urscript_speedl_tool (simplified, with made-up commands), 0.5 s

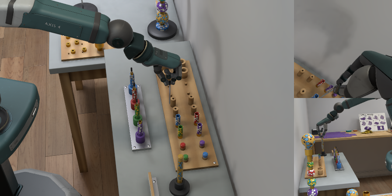R 42 1012 1015, 12 99 0, 99 -12 -1, 0, tips 15 37 124, 17 53 126, 6 44 68. Base. Camera 1210, -2 73 68, 100 2 0

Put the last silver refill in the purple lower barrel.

speedl(in_tool([-0.100, -0.155, -0.044, 0.01, -0.02, 0.21]), a=5)
rq_move(255)
set_thumb([0.000, 0.000, 0.000])
set_index([0.000, 0.000, 0.000])
set_middle([0.000, 0.000, 0.000])
set_base([0.000, 0.000, 0.000])
